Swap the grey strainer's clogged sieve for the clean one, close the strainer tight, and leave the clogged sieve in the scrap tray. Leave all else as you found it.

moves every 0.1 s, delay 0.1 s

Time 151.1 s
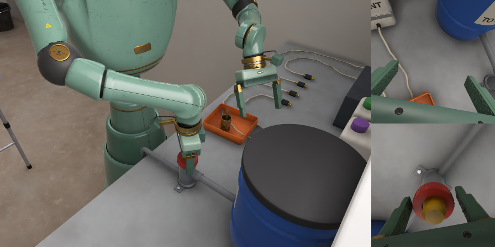C542 R502657386500600500483500598071e433579388 L557635414519584449406500466109e556594513

R500500500500456500500
R500500500500445500500
R500499500500442500500
R500499501500442500500
R500499500500443500500
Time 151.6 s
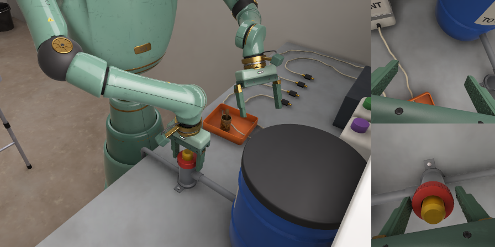C542 R503657386500600500410500543071e436574386 L557635414519584449406500466109e556594513

R499500500500443500500
R499499500500443500500
R500499500500443500500
R500499500500442500500
R500499500500442500500
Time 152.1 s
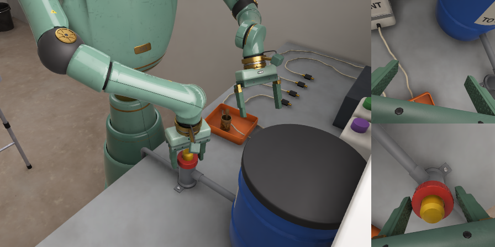C542 R503657386500600500412500453071e438570385 L557635414519584449406500466109e556594513

R500500501500443500500
R500500501500443500500
R500500501500443500500
R500499500500443500500
R500499500500443500500
